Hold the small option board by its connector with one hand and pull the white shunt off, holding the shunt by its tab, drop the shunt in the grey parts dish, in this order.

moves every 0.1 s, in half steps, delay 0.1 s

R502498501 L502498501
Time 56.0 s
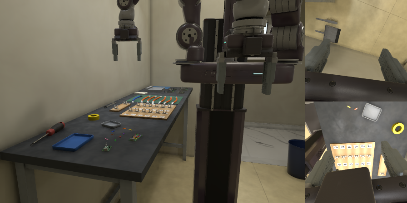C512 R476500474500600500401500512094e528397469 L557518366500600500599500487094e595423410

R502504501 L502504501
R504518501e498518499 L502518501e500518500
R504534501e500536500 L502534501e500534500
R502544501e497544501 L503544503e500544500
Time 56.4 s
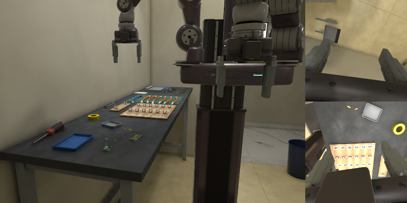C512 R476504474501600500401501512094e527401469 L556522366500600500599500487094e595427410

R502546501e494542500 L503548503e498544499
R502542501e497542501 L502544501e498542499
R502538501e500540500 L502536501e500540500
R504532501e503538499 L504532501e501538503
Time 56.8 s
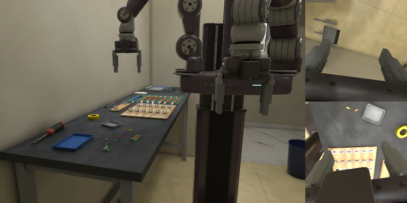C512 R476514474500600500401500512094e527410469 L556532366500600500599500487094e595437410

R503522503e509534499 L502522501e503532503
hold
R502498501
hold
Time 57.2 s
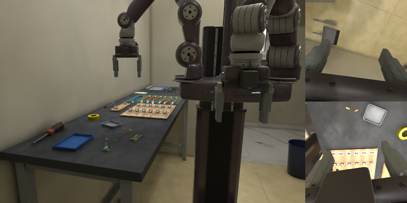C512 R476517474500600500401500512094e528414469 L556535366500600500599500487094e595440410

hold
hold
R501504492497500501492 L490502509503494503492
R497510478497500501483 L476506519508486507483
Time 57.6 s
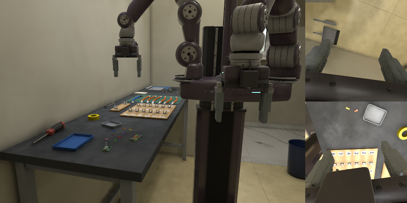C512 R476517473500600500401500512087e528414469 L555535367499600501599501489086e595441410

R495514466496500501500 L460508528513478511500
R493516461496498501492 L450510533516472514492
R492518457496498501500 L447510534516470514500
R491520454493500502491 L447510534516470514491
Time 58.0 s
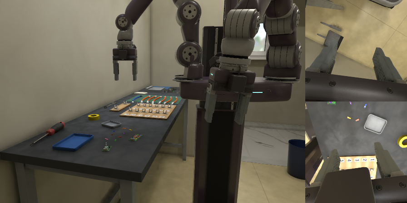C512 R474521465500600497401500511069e523415467 L545537373489599510599510509069e592444410

R492520457493500502500 L447512536518470515500
R494520457493500502492 L445510534518472515492
R494520457493500502500 L445510534518472515500
R492522457493498502491 L445512534517470517491
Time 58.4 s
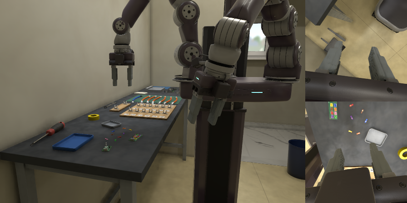C512 R472526455500600493401500511052e518417465 L532540381476595519593517533052e588447410

R492522457493498502500 L446510532515470516500
R491520459493500502492 L446510532516470514492
R493520459493500502500 L446512532518470515500
R494524457493498502491 L444512531517470517491
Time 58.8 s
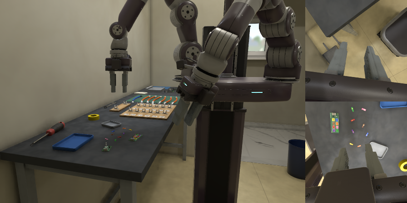C512 R470531447499599490401500511035e513419462 L522543387463590523583520553035e585450410

R493524459493498502500 L445512529515470516500
R493524461493500502492 L447512530516470514492
R491524459493500502500 L447514530518470515500
R493524459494500500497 L445514529517470517497
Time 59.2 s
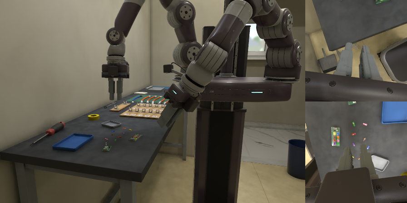C512 R468538436499599485400500510018e506423457 L507546394447581524564520574018e580455412

R493526461493498502500 L446514527515470516500
R494528464493498502500 L446514525516470514500
R494528464493500502500 L449516524516470514500
R494530464493500502500 L449520524515470516500
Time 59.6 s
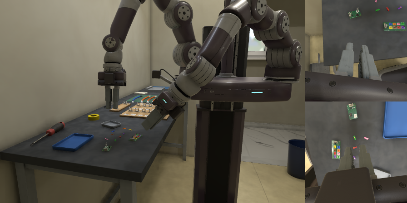C512 R466544427498598481400500509015e500428452 L495550400434572521543514589015e575461415

R494532468493498502500 L450520522515470516500
R496534471493500502500 L448522520515468516500
R497536473493500502500 L451526518516470514500
R497538478493498502500 L455528514516472514500
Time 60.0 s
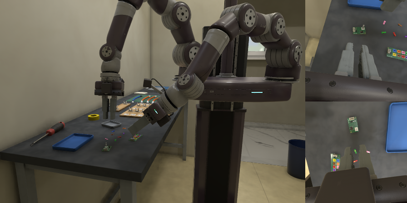C512 R465552420498597477400500509015e495435447 L483556404423562513521506598015e570470419

R498532487 L467526509512476513500
R500520494497500501500 L480518503507482509500
R501508498497500501500 L491508501
R502500501 L501502503
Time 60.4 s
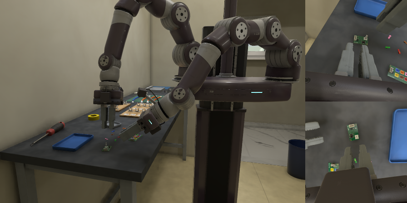C512 R464558418498597475400500508015e493440445 L478561405418557507508500600015e568477422

hold
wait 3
R502496501
R504494501 L503496503
hold
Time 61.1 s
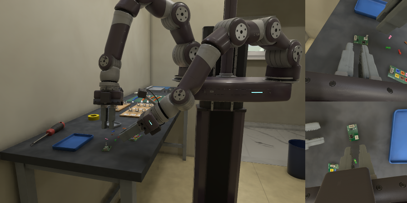C512 R464558418498597474400500508015e493439446 L478560405418556507508500600015e568477422

hold
hold
L493502502
L480506503
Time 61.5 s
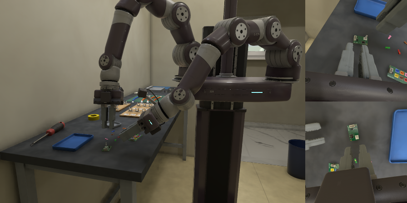C512 R464557418498597474400500508015e493439446 L477561405418556507508500600015e567477422

L469512504
L463516504501500503500
L460518505
L460520505
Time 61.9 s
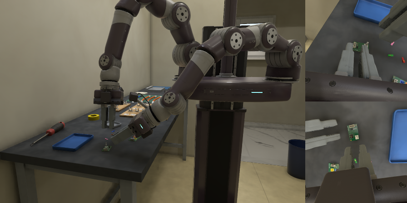C512 R464557418498597474400500508015e493439446 L468564406417556507508499600015e564486423

L464518504
L473516503
L484512503
L490508503
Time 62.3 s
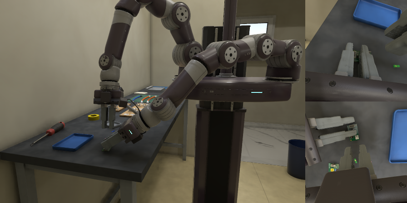C512 R464557418498597474400500508015e493439446 L462568406417556507508499600015e562496424

L495504502
L499500502
L504500501500500500500
hold
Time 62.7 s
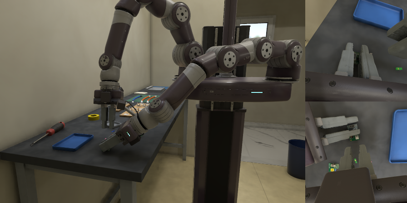C512 R464557418498597474400500508015e493439446 L461569406417556507508499600015e562498424

hold
L501496503500500500485
hold
hold
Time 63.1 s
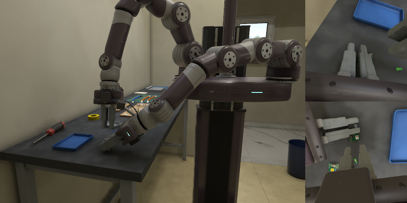C512 R464557418498597474400500508015e493439446 L461569406417556507508499600005e562498424

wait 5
L506498502
hold
hold
hold
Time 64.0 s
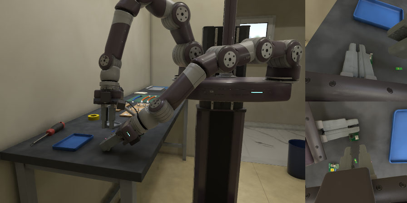C512 R464557418498597474400500508015e493439446 L461569406417556507508499600005e562498424

R501510498
R499522496
R498532493
R501540490
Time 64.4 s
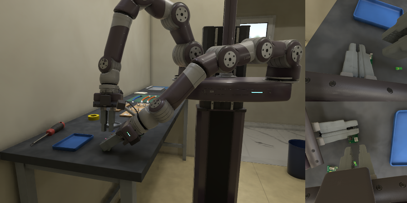C512 R464562417498597474400500508015e491443444 L461569406417556507508499600005e562498424

R501536490
R500528494
R501520496
R503514499
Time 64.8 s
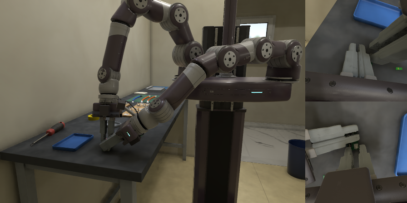C512 R463570415498597474400500508015e489450442 L461569406417556507508499600005e562498424

hold
R502498501
hold
hold
R502498501500502500485
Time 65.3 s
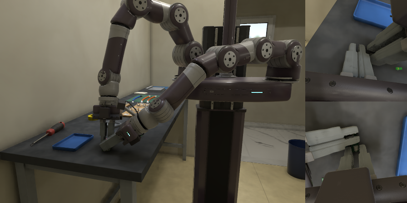C512 R463570415498597474400500508015e489450442 L461569406417556507508499600005e562498424

hold
hold
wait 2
R504496501
R504494501
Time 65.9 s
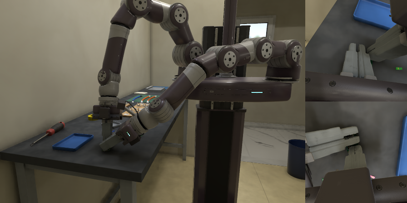C512 R463570414498597474400500509000e489450441 L461569406417556507508499600005e562498424

R504492501 L503498503
R501488503
R501486503
R503484503
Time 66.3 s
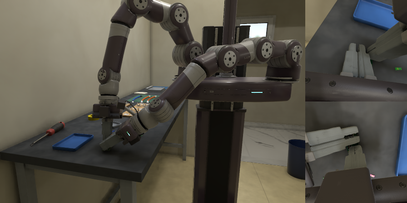C512 R463569414498597475400500509000e489449442 L461569406417556507508499600005e562497424

R503476503
R502468507
R503466510
R503468510
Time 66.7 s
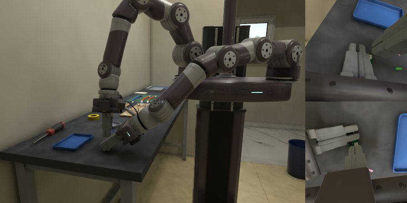C512 R463563415497597474400500509000e490445443 L461569406417556507508499600005e562498424

R502480505
R503492503
hold
hold
R498496525502500501500 L504496501500500500510
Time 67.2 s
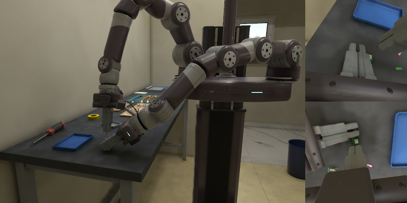C512 R464560416498597474400500509000e492442444 L461569406417556507508499600005e562498424

R494492551505500504500
R492490576509502505500
R490490592513502507500 L503498503
R487494602514502507500 L503498503
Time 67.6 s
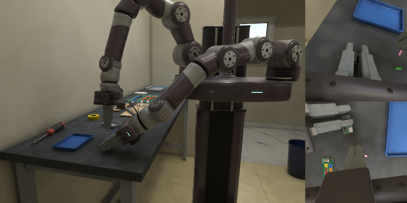C512 R462559429495598479400497509000e492439452 L461569406417556507508499600015e562498424

R487498602514502507500 L504496501
R489502600514502507500 L513486500
R491508603514502507500 L523474500
R491516601514502507500 L534464500
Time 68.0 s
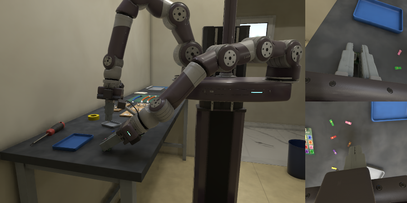C512 R458559450490599488401491510000e491438462 L462567406417556507508499600015e562493424

R491524597514504507500e472516543 L542456500500500500514e505466498
R492532580514504507500 L554444498
R495536560513502507500 L561440496500500500540
R500532540509500505500 L552452497500502500540
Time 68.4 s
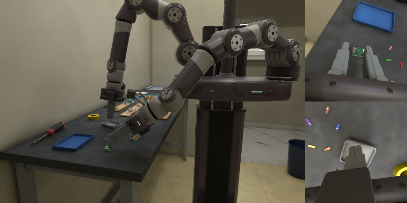C512 R456563467485599496402486511000e487441469 L470559405417555507508500600029e567482424

R503524522506500502500 L537466498501502498511
R503512510504500501500 L519482500
R501504503
hold
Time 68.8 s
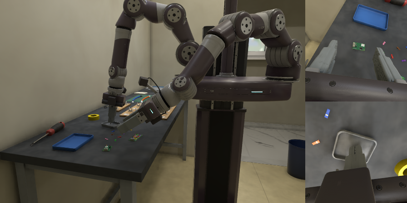C512 R455569473483599500402483510000e486446472 L478551405417556507508499600070e572472423

hold
R504498501 L504498501
hold
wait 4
L503498499
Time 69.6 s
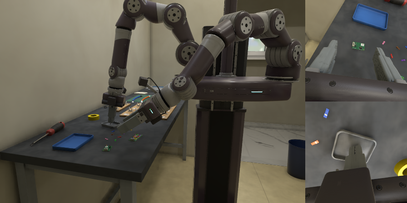C512 R455569473483599501402483510000e486446471 L478551405417556507508499600070e572472423

hold
hold
hold
R502498501500500500515
hold
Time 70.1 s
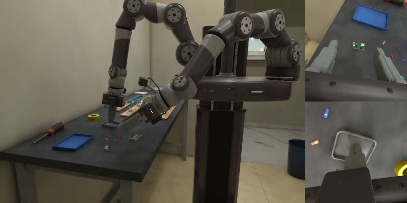C512 R455569473483599501402483510005e486446471 L478551405417556507508499600070e572472423

hold
hold
R502486501
R504464501
